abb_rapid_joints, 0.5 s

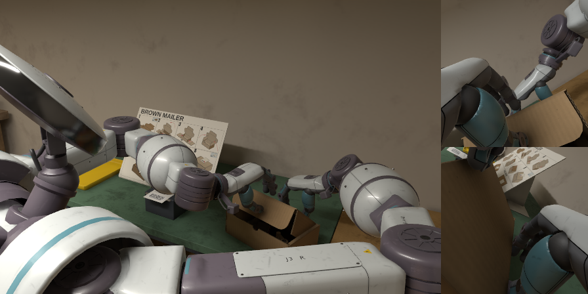R joints -45 128 78 89 137 -50 -59, 810 -174 904, 5 24 -97, 21 95 24, 44, tips 21 26 153, 30 90 155, 6 90 155. L joints 127 18 -90 129 15 -102 98, 667 -152 1002, 62 -14 -77, -77 3 -63, 39, tips 22 -28 153, 30 -87 154, 6 -88 154. Torso joints 282. Base. Camera -109 -595 1470, 74 58 -34, 62 -78 3
T_ROB_R: MoveAbsJ [-45.5,127.8,77.7,88.7,137.4,-50.5,-59.3], vmax, fine, tool0;
T_ROB_R: g_MoveTo 43.6;
T_ROB_R: Set_thumb [21.0,25.7,153.4];
T_ROB_R: Set_index [30.2,89.7,154.8];
T_ROB_R: Set_middle [5.6,89.8,154.7];
T_ROB_L: MoveAbsJ [127.1,18.5,-89.7,129.1,14.9,-102.5,98.3], vmax, fine, tool0;
T_ROB_L: g_MoveTo 39.0;
T_ROB_L: Set_thumb [21.6,-28.2,153.3];
T_ROB_L: Set_index [29.8,-87.4,154.4];
T_ROB_L: Set_middle [5.6,-87.9,154.2];
Set_torso [282.2];
Set_base [0.0,0.0,0.0];

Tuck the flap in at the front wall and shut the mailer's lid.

T_ROB_R: MoveAbsJ [-45.2,127.7,77.7,88.8,137.4,-50.5,-59.0], vmax, fine, tool0;
T_ROB_R: Set_thumb [22.1,25.3,153.4];
T_ROB_R: Set_index [30.7,90.0,154.5];
T_ROB_R: Set_middle [5.9,89.1,154.6];
T_ROB_L: MoveAbsJ [125.6,18.4,-94.8,128.1,6.0,-101.7,100.6], vmax, fine, tool0;
T_ROB_L: g_MoveTo 39.6;
T_ROB_L: Set_thumb [21.1,-28.3,152.9];
T_ROB_L: Set_index [29.8,-87.6,154.4];
T_ROB_L: Set_middle [5.7,-87.4,154.2];
Set_torso [280.3];
Set_base [0.0,-0.1,0.0];
